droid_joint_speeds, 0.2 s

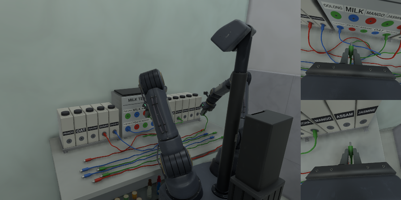R joints 10 22 -22 89 8 34 -33, 544 -455 119, 50 -4 -86, -9 -100 0, 14. L joints -26 26 7 94 -47 53 57, 531 60 198, 50 3 -87, 6 -100 0, 14. Torso joints 427. Base. Camera -468 657 632, 82 -50 -27, -52 -86 3

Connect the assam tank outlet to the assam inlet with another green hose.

[0.25, 0.24, 0.22, -0.21, 0.20, 0.06, -0.42, 1.00, -0.06, 0.53, 0.21, -0.29, -0.27, -0.07, 0.24, 1.00, 0.002, 0.000, 0.000, 0.00]
